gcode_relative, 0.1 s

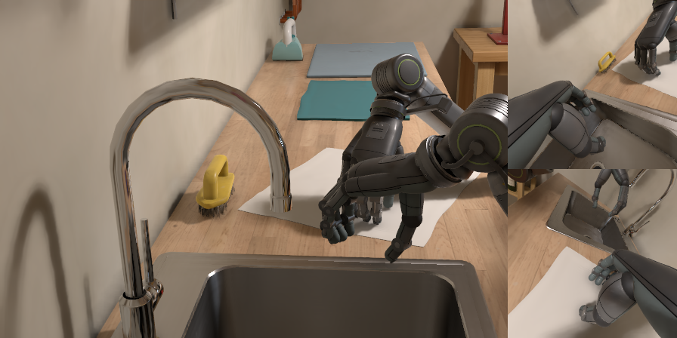R 606 -141 18, 0 1 -100, 39 92 1, 55, tips 18 19 148, 25 92 149, 5 92 149, -15 93 145, -33 95 130. L 633 151 98, 20 -11 -97, -84 49 -23, 55, tips 18 -19 148, 25 -92 149, 5 -92 149, -15 -93 145, -33 -95 130. Camera 653 1013 527, 15 -92 -35, -99 -14 -4

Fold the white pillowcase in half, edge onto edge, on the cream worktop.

T1 G91 G1 X2.7 Y10.1 Z-0.1 A-0.3 B0.2 C-0.5 S56.7
T2 G91 G1 X0.0 Y0.0 Z0.0 A0.0 B0.0 C0.0 S55.3
